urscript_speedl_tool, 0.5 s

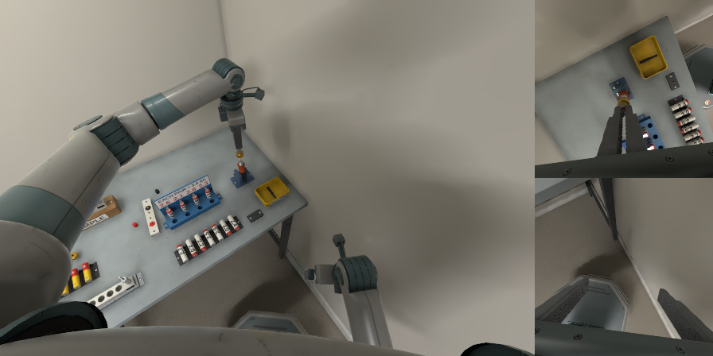R 197 787 184, 0 98 21, 100 0 -3, 128. L -105 596 589, 0 100 0, 29 0 -96, 7. Base. Camera 825, 0 81 59, 100 0 0

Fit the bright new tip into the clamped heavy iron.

speedl(in_tool([0.000, 0.000, 0.000, 0.00, 0.00, 0.00]), a=5) # right
rq_move(0) # right
speedl(in_tool([0.001, 0.000, 0.029, 0.00, 0.00, 0.00]), a=5) # left
rq_move(255) # left
set_base([0.000, 0.000, 0.000])
